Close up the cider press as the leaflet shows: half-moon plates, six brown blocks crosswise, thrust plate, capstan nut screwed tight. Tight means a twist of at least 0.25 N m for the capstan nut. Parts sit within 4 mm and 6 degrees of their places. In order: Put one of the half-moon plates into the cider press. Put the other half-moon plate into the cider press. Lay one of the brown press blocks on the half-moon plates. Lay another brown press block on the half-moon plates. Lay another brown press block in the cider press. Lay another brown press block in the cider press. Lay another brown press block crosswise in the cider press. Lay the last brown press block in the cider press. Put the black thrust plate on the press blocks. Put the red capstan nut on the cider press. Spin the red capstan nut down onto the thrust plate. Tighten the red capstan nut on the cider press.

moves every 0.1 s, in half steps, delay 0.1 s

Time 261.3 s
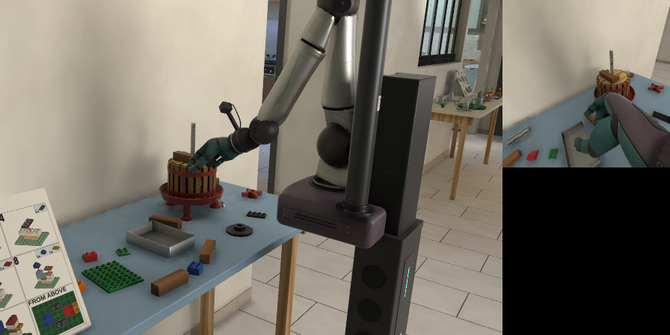C515 R465595588428567481475500597028t515517624i515577626m506543574r490540566l479539560e550485570

R499524398505456488500
R499534400507458488500
R499544402507458488500e458510458
R499554402507458488500
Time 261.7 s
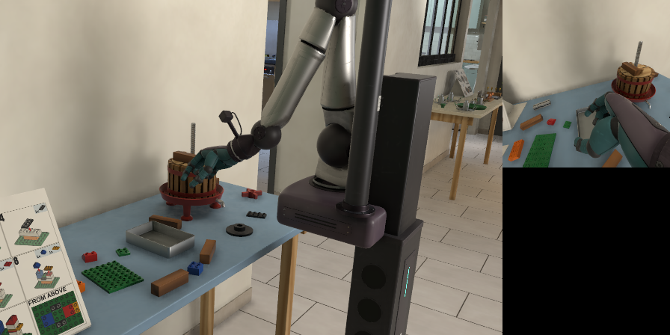C515 R465599572438571468454500589028t515517624i515577626m506543574r490540566l479539560e549485568

R499562404509458486500
R499572406509458488500
R498578408508460490500
R498582412508464492500
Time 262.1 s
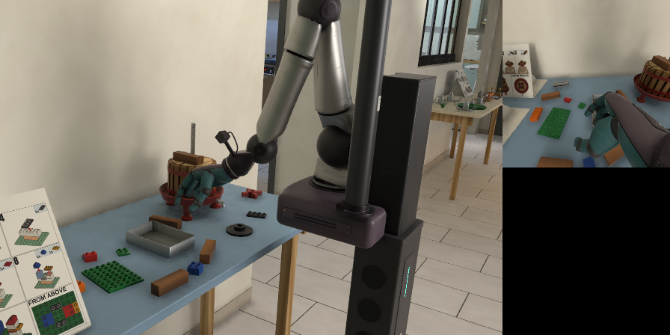C515 R465611553454578457431500573028t515517624i515577626m506543574r490540566l479539560e538489558

R500586418506468494500
R501584436504476496500
R502572460500486498500
R503548484
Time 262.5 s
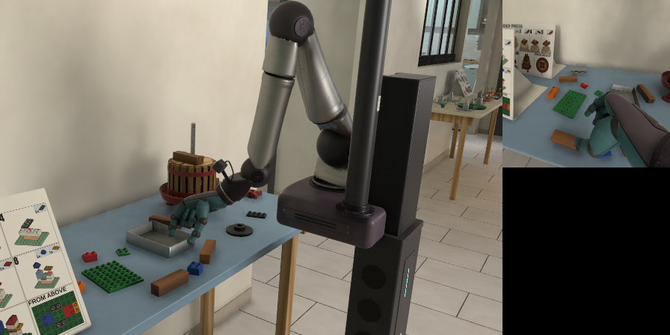C515 R465626539465581453420500559028t515517624i515577626m506543574r490540566l479539560e522498547

R502524496
hold
hold
hold
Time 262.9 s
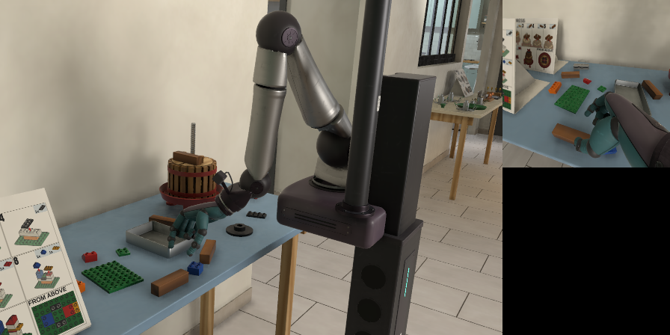C515 R465630538466581452419500558028t515517624i515577626m506543574r490540566l479539560e516504543

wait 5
R500504498
hold
R500504498
hold
hold
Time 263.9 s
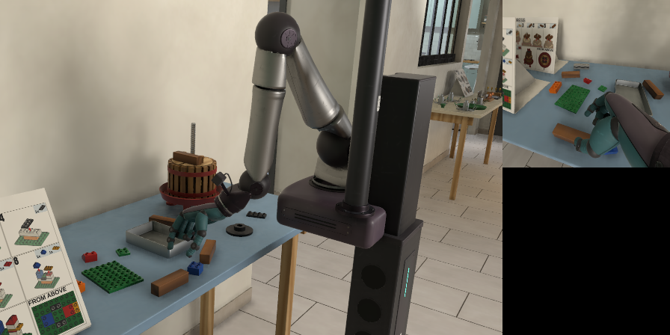C515 R465631537466581452419500558028t515517624i515577626m506543574r490540566l479539560e515505542

hold
R502490502
R502482502
R502482502
R502488500
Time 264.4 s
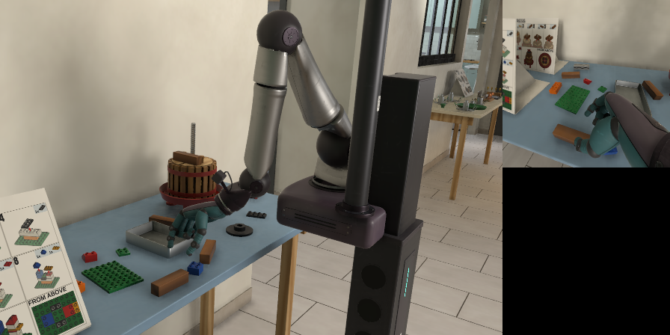C515 R465630537466581452419500558028t515517624i515577626m506543574r490540566l479539560e516504543

hold
hold
hold
R496522494e483524475
R493546486500502500500e464546456
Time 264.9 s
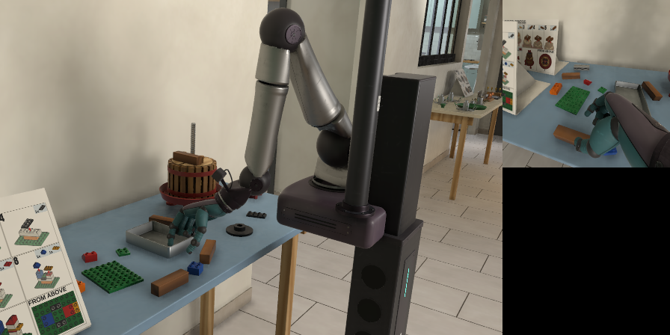C515 R465629537466581452419500558028t515517624i515577626m506543574r490540566l479539560e518502544

R491566480
R491568480
R495560488
R498550494t500505500i500494500
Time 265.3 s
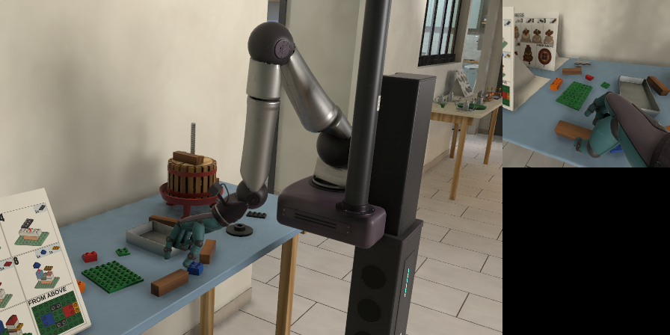C515 R463638534466581453419500559028t515517624i515577626m506543574r490540566l479539560e511511537

R502538498
R502530500500502500500t500505500
Rt501504499i501495499
R502508502t500502500i500499500
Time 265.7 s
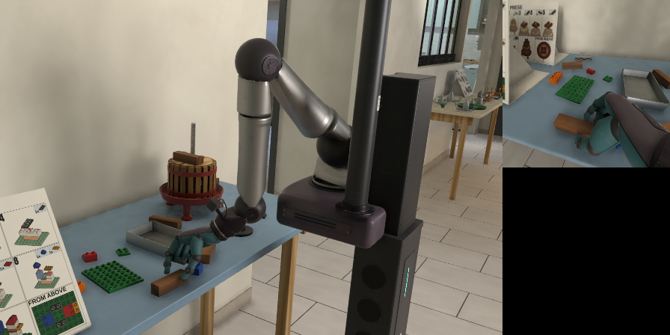C515 R462646533465581453419500559021t515521624i515572626m506543574r490540566l479539560e505519533

hold
hold
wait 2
Rt500505500i500493500
hold
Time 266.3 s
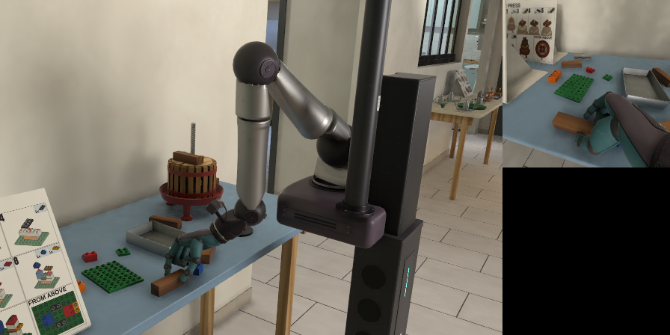C515 R462647533465581453420500560019t515523624i515571626m506543574r490540566l479539560e504520533

Rt500505500i500493500
Rt500501500i500497499
Rt501506499i501492498m500500499r500500499l500500499
Rt501512497i502487496m500500497r500500497l501500497
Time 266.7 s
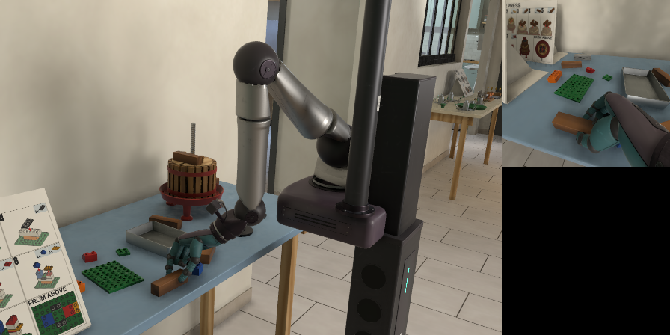C515 R462647533465581453420500560014t515526625i515566626m506543574r490540566l479539560e504520533

Rt501515495i502485495
Rm500500497r500500497l501501497
R502496500t502516496i502485496m500500497r500500497l501501497
R502490500m500500497
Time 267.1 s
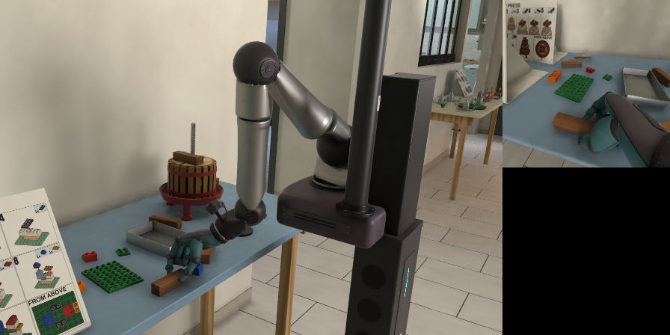C515 R462647533465581453420500560012t515527624i515564625m506544571r490540562l479540556e504520532

R502478500m500500497r500500497l500500498
R502462500
R502448500t501515496m500500497r500501497l500500498
R502436500
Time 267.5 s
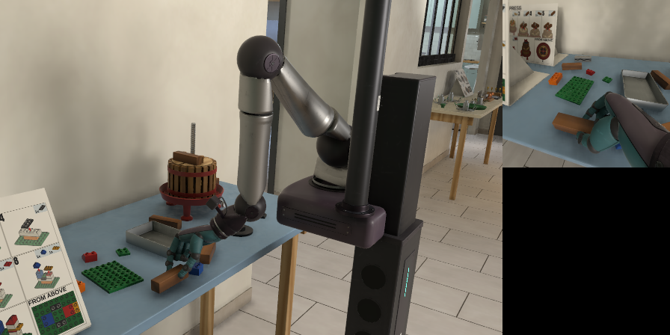C515 R462643533465581453420500560012t515527624i515565626m506544568r490540559l479540554e506517534

R502442502i502484495m500500497r500501498l500501498
R502462502
Re516488501
Rm500501498r500501499l500501499
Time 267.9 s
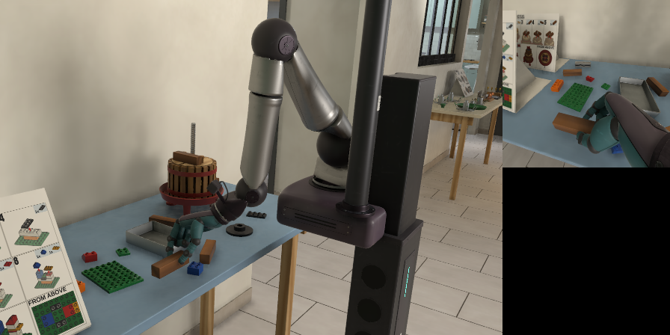C515 R463634533465581453420500560012t515527624i515565626m506544564r490541557l478541552e513508538

hold
hold
R478488503488506495500r499502499
R451474510477512489500
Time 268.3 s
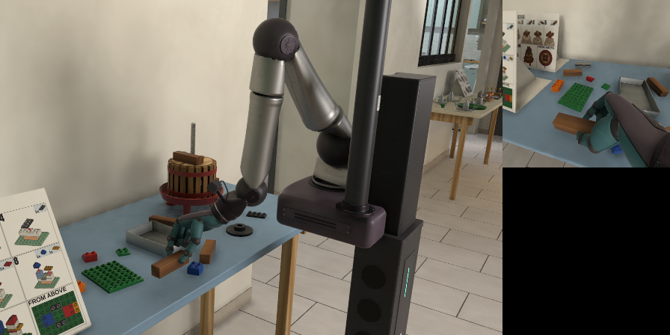C515 R463634533465581453420500560012t515527624i515565626m506545563r490542556l478542551e514508538

R427458525469518484500
R420446542469522482500
R419438560473524483500
R420434572475524485500
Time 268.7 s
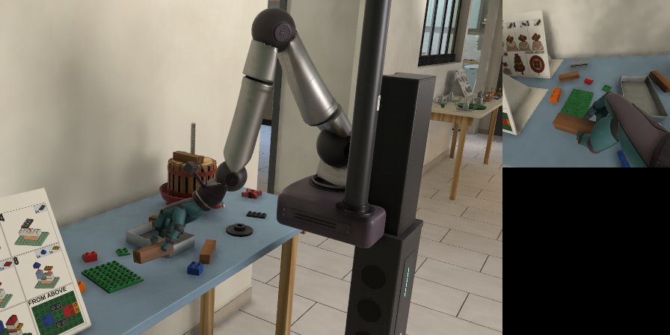C515 R450627537466575443428518567012t515527624i515565626m506545563r489543556l478542551e513502550

R428432585481524485500
R437432593487524487500
R447432600490526490500
R457434602494526492500
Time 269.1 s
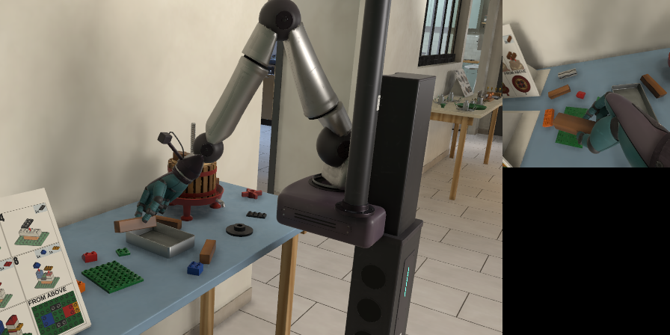C515 R438616551464571440440532573012t515527624i515565626m506545563r489543556l478542551e517496566

R465436606498526492500
R471436611500526494500
R479436613502526494500
R486438615504526494500
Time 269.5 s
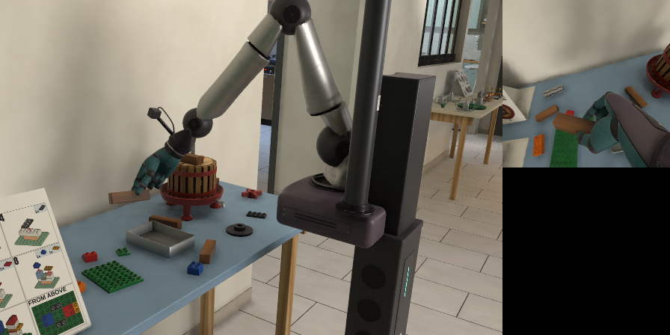C515 R431605570459572445454535581012t515527624i515565626m506545563r489543556l478542551e523492571

R493438614506526494500
R499438614508528496500
R505438612508528496500
R511438613510528496500
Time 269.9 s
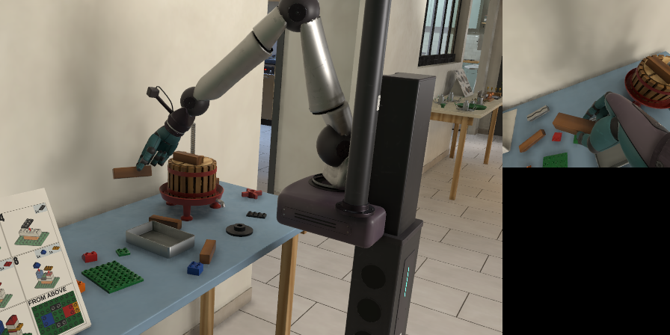C515 R429595590453576455468534589012t515527624i515565626m506545563r489543556l478542551e528490570

R517438613510530496500
R521436613510530498500e518496493
R527436611510530498500e518496497
R531436610512530499500e516496497
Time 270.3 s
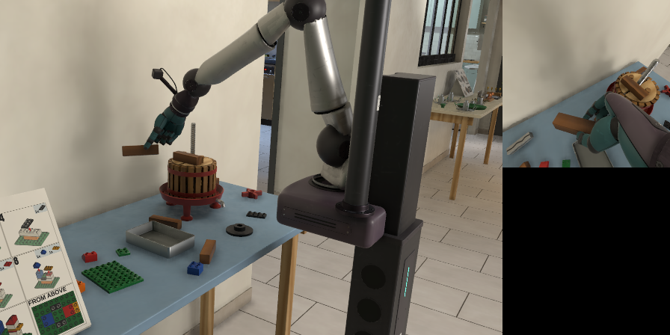C515 R431585610447579467485529594012t515527624i515565626m506545563r489543556l478542551e531489568

R537436606512530499500
R541436604512532499500
R545434602512532499500
R549432600514532499500
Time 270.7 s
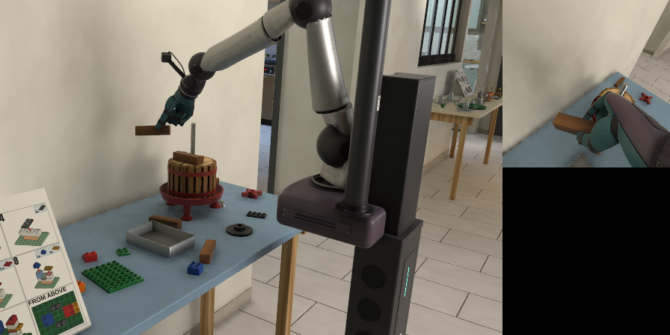C515 R437574628444581483502523597012t515527624i515565626m506545563r489543556l478542551e535488567

R553432597514532501500
R558432595514532501500
R562432591514534501500
R564430589514534501500
